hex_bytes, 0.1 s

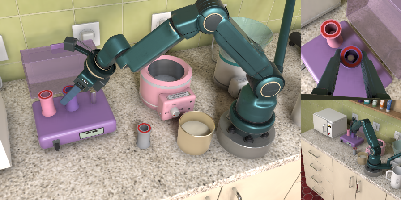R -181 567 632, -57 80 20, 33 0 94, 35. Camera 657, 4 67 74, 100 -6 0

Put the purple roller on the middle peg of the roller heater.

80080080080080080060A
